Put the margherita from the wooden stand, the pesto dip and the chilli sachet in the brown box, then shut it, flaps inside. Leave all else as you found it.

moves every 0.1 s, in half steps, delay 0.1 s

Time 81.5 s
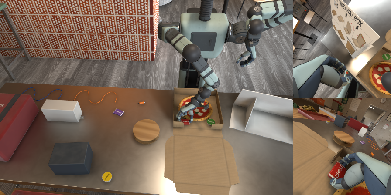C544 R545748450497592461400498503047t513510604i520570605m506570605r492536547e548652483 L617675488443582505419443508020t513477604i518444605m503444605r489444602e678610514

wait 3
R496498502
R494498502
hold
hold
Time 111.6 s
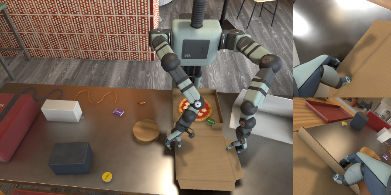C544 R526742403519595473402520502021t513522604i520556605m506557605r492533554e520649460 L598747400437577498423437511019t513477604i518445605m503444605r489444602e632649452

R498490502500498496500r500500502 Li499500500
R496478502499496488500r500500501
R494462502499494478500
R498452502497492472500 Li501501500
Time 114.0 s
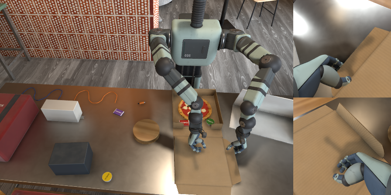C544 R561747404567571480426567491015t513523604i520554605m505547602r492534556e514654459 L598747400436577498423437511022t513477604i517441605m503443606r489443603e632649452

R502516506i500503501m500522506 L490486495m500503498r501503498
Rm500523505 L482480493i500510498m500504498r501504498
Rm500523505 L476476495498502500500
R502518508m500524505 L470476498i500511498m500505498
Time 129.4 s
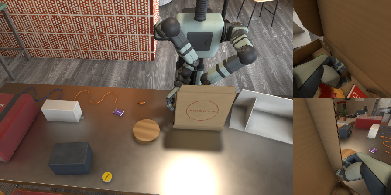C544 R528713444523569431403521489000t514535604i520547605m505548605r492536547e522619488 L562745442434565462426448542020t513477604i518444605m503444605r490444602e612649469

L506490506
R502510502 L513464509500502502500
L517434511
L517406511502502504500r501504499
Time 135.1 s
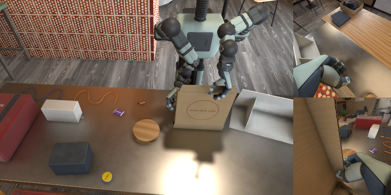C544 R529713444523569431403521489004t512533604i519548605m505549604r492536547e522619488 L565664418433571477426441531020t513477604i518444605m503444605r490444602e619607489

R505504510t500492500m500505500r500498505
R507496520t500493500m500503501r500498506
R512486533r500498505e521482513 Lr500501500
R512482543500498500500m501501501r500499504e533472524
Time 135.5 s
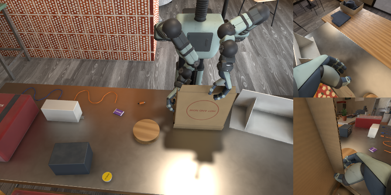C544 R529714445523569431403521489017t512525604i519555605m505554604r492534551e523619488 L565664418434571477426440531020t513477604i518444605m503444605r489444602e619607489

R502480546502496500500e523468527
R488480545502494502500e497472518
R454482530504486504500
R421486516508478504500r500500501
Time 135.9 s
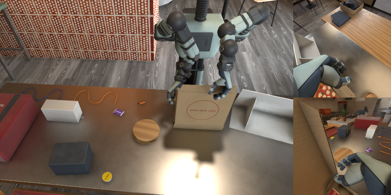C544 R530710454524570433403521486019t512523604i520556605m506555605r492533555e528613493 L565664418433571477426440531020t513477604i518444605m503444605r489445602e619607489

R400488507510474503500 Lr500499500
R398490505508474506500
R418492506506478506500 Lr501499500
R444494507504484504500
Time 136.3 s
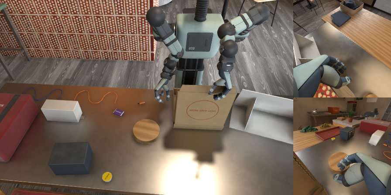C544 R512708456533574442406519471020t512523604i520556605m506555605r492533556e500609498 L565664418434571477426440531020t513477604i518444605m503444605r489444602e619607489

R474496503502490502500
hold
L506500502
hold
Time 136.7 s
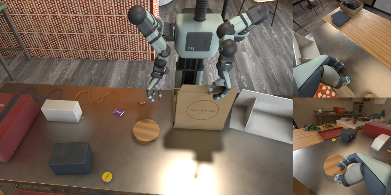C544 R504707457537576446409519464020t512523604i520556605m506555605r492533556e483610505 L564664418434571477426441531020t513477604i518444605m503444605r490444602e619607489

Lr499500500
hold
R502498504
R504498502 L500498506
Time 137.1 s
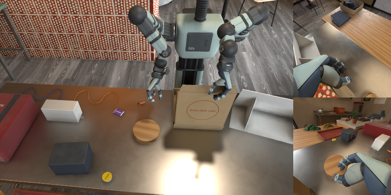C544 R505707457536576446408519464020t512523604i520556605m506555605r492533556e483610505 L565664418434571477426441531020t513477604i518444605m503444605r489444602e619607489

Lr500500499
hold
hold
hold
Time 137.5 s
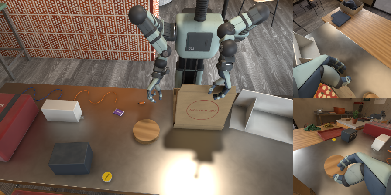C544 R505707456536576446408519464020t512523604i520556605m506555605r492533556e484610505 L565664418434571477426441531020t513477604i518444605m503444605r489444601e619607489

Lr500500501 B499500500
B498500500
B496500500
L502498504 B494500500
Lr500501500 B492501499
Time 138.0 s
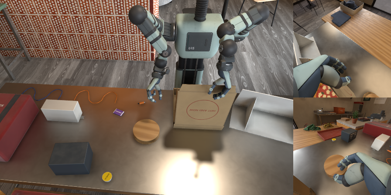C544 R505707457536576446408519464020t512523604i520556605m506555605r492533556e484610505 L565664419434571477426441531020t513477604i518444605m503444605r489444602e619607490

B492501499
B491501499
B490500500
B489501500
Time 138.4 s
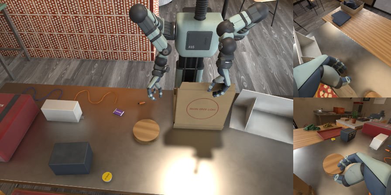C544 R506707461536576446408519464020t512523604i520556605m506555605r492533556e484610509 L565664423433571477426441531020t513477604i518444605m503444605r489445602e619607493

B489501499
Lr501499500 B490501499
B490500499
B491501500
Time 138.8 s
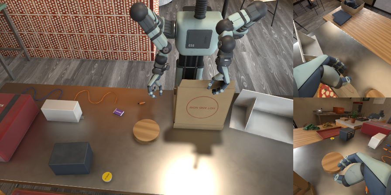C544 R506707465536576446408519465020t512523604i520556605m506555605r492533556e485610514 L565664427434571477426441531020t513477604i518444605m503444605r489445602e620607497

B491501500
B493501499
Lr499500500 B494500499
B496500500
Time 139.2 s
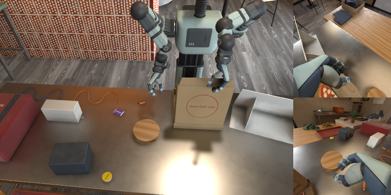C544 R506707469536576446408519465020t512523604i520556605m506555605r492533556e485610517 L566664430433571477426441531020t513477604i518444605m503444605r490444602e620607501

hold
B499500500
B498500500
B497500500
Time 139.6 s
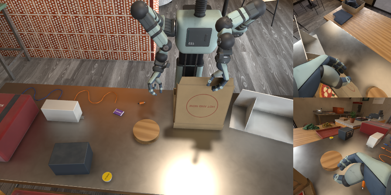C544 R506707470536576446408519465020t512523604i520556605m506555605r492533556e486610518 L566664432433571477426441531020t513477604i518444605m503444605r489444602e620607502

B496500499
B494501499
B492501499
B491501500
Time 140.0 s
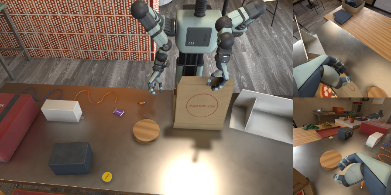C544 R506707472536576446408519465020t512523604i520556605m506555605r492533556e486610520 L566664433433571477426441531020t513477604i518444605m503444605r489444602e621607503

B491500500
Lr500500499 B490500500
B490501499
B489501499
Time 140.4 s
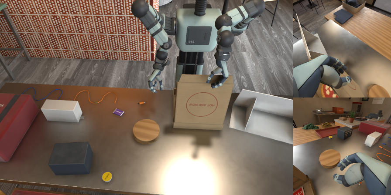C544 R507707476536576446408519465020t512523604i520556605m506555605r492533556e486610524 L566664437433571477426440531020t513477604i518444605m503444605r489444602e621607507

B489501499
B490501499
Lr500500501 B491501499
B492500500
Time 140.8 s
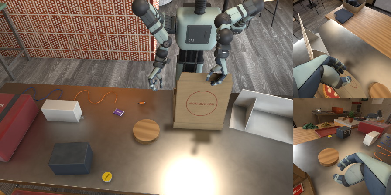C544 R508707480536576446408519465020t512523604i520556605m506555605r492533556e487610529 L567664442433571478426441532020t513477604i518444605m503444605r489444601e622607511

B493500500
B495500500
Lr501501500 B496501499
hold
